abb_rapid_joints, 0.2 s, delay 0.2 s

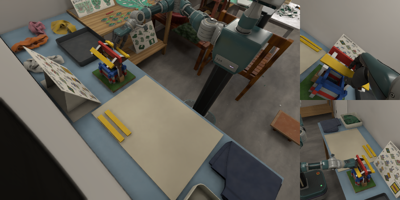R joints 89 116 -93 107 111 -23 -25, 425 -540 211, 47 0 -88, 88 0 47, 15, tips 15 25 124, 15 66 125, 7 44 72, -10 41 63, -21 40 57. Torso joints 638. Base. Camera 902 149 835, -44 -36 -82, -69 72 6
MoveAbsJ [89.4,115.9,-93.3,106.7,110.9,-23.1,-24.5], vmax, fine, tool0;
g_MoveTo 14.7;
Set_thumb [15.0,25.4,124.5];
Set_index [15.0,66.5,125.3];
Set_middle [6.5,43.6,71.7];
Set_ring [-9.6,40.9,63.2];
Set_little [-20.9,39.6,57.1];
Set_torso [637.9];
Set_base [0.0,0.0,0.0];

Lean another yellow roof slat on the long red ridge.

g_MoveTo 18.4;
Set_thumb [15.0,22.7,124.7];
Set_index [15.0,69.7,125.6];
Set_middle [6.4,43.6,71.6];
Set_ring [-9.7,41.0,63.1];
Set_little [-21.0,39.6,57.4];
Set_base [0.0,-0.1,0.0];
